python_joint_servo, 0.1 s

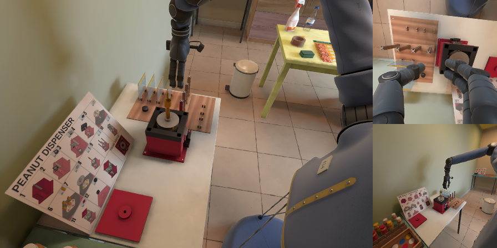R joints 143 27 -131 105 -67 41 52, 729 -168 290, 0 0 -100, -31 95 0, 46, tips 0 -35 177, 15 34 178, -15 34 178. Torso joints 497. Base. Camera 402 451 788, 28 -61 -74, -89 -46 5
arm.servo_j([2.491, 0.464, -2.278, 1.831, -1.162, 0.710, 0.902])
arm.gripper.move(0.046)
arm.move_thumb(0.000, -0.035, 0.177)
arm.move_index(0.015, 0.034, 0.178)
arm.move_middle(-0.015, 0.034, 0.178)
torso.move(0.497)
base.move(0.000, 0.000, 0.000)

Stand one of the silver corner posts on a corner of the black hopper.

arm.servo_j([2.454, 0.490, -2.270, 1.849, -1.163, 0.666, 0.599])
arm.move_middle(-0.015, 0.034, 0.179)
